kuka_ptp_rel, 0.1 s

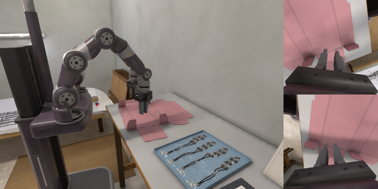R joints -12 23 22 95 -1 43 75, 445 -118 90, -6 -2 -100, 88 46 -6, 20. L joints -5 20 26 95 -1 43 68, 446 153 90, -6 2 -100, -89 45 6, 24. Torso joints 604. Base. Camera 230 -939 503, 23 91 -34, 97 -26 -3

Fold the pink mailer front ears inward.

R: PTP_REL {A1 0.98, A2 -1.83, A3 0.40, A4 2.45, A5 0.80, A6 1.90, A7 5.41}
R: GRIP(34.5)
L: PTP_REL {A1 1.05, A2 -1.78, A3 0.43, A4 2.44, A5 0.06, A6 1.64, A7 5.84}
L: GRIP(36.2)
